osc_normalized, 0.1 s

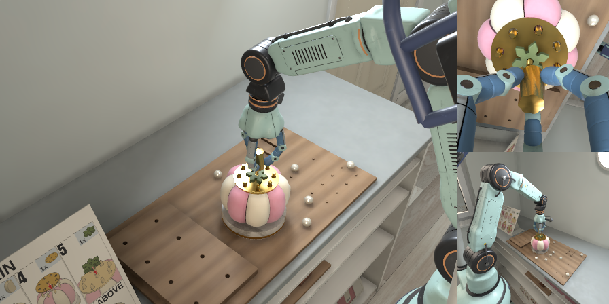R 438 29 195, -1 1 -100, -97 25 1, 20, tips 0 -19 146, 16 9 146, -15 9 147. Base. Camera -87 742 970, 50 -58 -65, -75 -67 2

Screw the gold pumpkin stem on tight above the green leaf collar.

[0.010, -0.003, -0.014, 0.001, 0.000, 0.005, 0.93, 0.000, 0.000, 0.000, 0.000, 0.000, 0.000, 0.000, 0.000, 0.000, 0.000, 0.000, 0.000]
